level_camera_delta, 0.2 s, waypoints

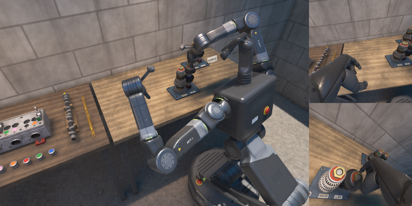R 201 638 1063, 0 100 0, -16 0 99, 13, tips 19 27 124, 17 66 125, 7 45 63, -10 43 56, -22 42 51. L -77 586 714, 40 87 30, 60 0 -80, 27, tips 15 -18 124, 15 -76 125, 7 -43 74, -10 -40 66, -21 -39 59. Base. Camera 842, -3 67 74, 100 5 0

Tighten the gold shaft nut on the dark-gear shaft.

R499499499500587500487t499520494i502478492m500500500r500500500l501499501 L499501499500500500499t500500500i500500500m500500499l499500500 B500500500
